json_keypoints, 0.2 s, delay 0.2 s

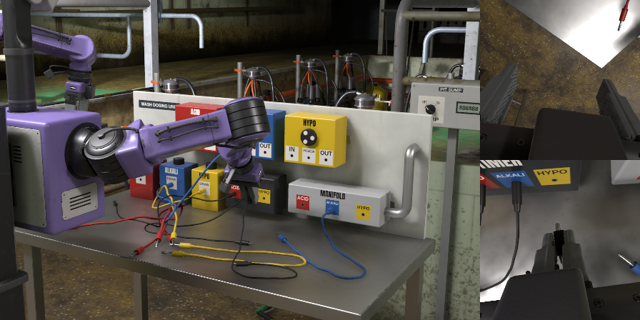R 584 -288 95, 55 8 -83, 13 -99 0, 11. L 442 230 282, -6 13 -99, -91 -42 0, 94. Base. Camera -1001 -1210 610, 83 51 -22, 52 -86 0
{"right": {"points": [517.6, -297.2, 194.1, 581.9, -272.5, 94.6, 586.1, -303.6, 94.5]}, "left": {"points": [449.7, 215.0, 400.9, 390.8, 206.3, 282.1, 494.1, 254.5, 282.1]}, "base": [0.0, 0.0, 0.000]}

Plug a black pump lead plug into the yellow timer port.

{"right": {"points": [560.3, -279.4, 179.8, 629.5, -269.2, 81.8, 629.4, -289.6, 81.8]}, "left": {"points": [449.8, 214.9, 401.0, 390.8, 206.0, 282.3, 494.1, 254.3, 282.1]}}
